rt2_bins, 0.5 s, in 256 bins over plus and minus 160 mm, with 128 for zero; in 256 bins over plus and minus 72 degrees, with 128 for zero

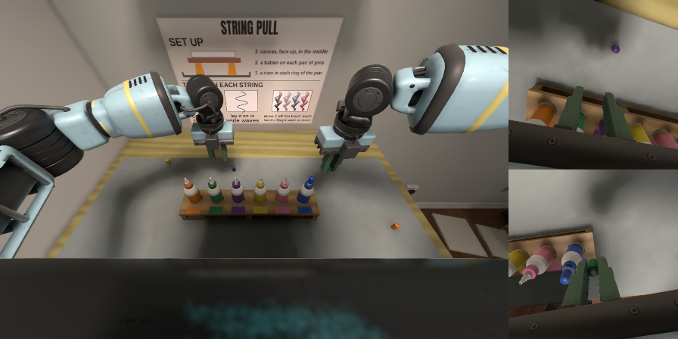R 430 -204 1055, 0 0 -100, 9 -100 0, 14. L 511 115 1008, 1 0 -100, 5 -100 0, 28. Base. Head 0 50. Camera 127 0 1408, 64 0 -77, 0 -100 0

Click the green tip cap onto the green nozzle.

0 121 229 136 128 128 128 255 164 221 101 128 128 138 191 128 128 128 128 128
